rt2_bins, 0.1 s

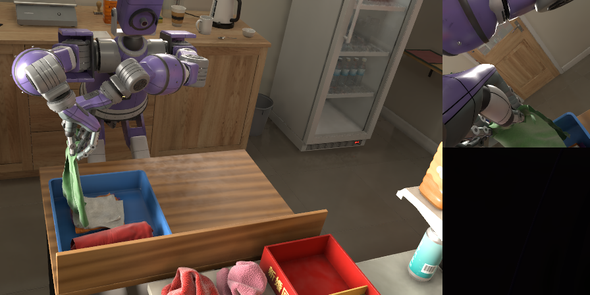R 629 -261 264, 9 -18 -98, 1 98 -18, 0, tips 15 36 126, 22 51 126, 4 51 127, -13 47 121. L 545 -258 263, 11 -24 -96, 1 97 -24, 0, tips 13 -36 125, 20 -49 125, 4 -50 126, -12 -47 122. Base. Camera 1634 -404 927, -75 41 -52, 39 91 16

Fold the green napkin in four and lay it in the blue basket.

0 128 128 129 128 128 128 255 128 128 128 128 128 128 128 128 128 128 128 128 128 128 128 128 128 128 255 128 128 128 128 128 128 128 128 128 128 128 128 128 128 128
